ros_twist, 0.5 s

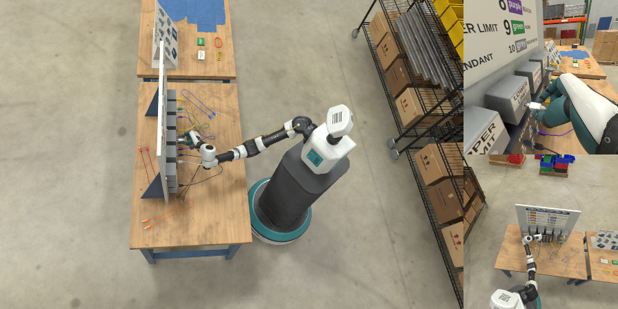R 555 -572 286, 45 -56 -70, -57 -78 26, 3, tips 14 33 124, 16 57 125, 7 45 63, -10 43 56, -22 42 51. Base. Camera 1080 216 1968, -37 -29 -88, -77 62 12

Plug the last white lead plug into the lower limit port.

twist: {linear: {x: 0.004, y: -0.001, z: -0.001}, angular: {x: 0.00, y: 0.00, z: 0.00}}
gripper: {position: 0.000}
thumb: {thumb_x: 0.000, thumb_y: 0.000, thumb_z: 0.000}
index: {index_x: 0.000, index_y: 0.000, index_z: 0.000}
middle: {middle_x: 0.000, middle_y: 0.000, middle_z: 0.000}
ring: {ring_x: 0.000, ring_y: 0.000, ring_z: 0.000}
little: {little_x: 0.000, little_y: 0.000, little_z: 0.000}
cmd_vel: {linear: {x: -0.001, y: 0.000}, angular: {z: -0.001}}
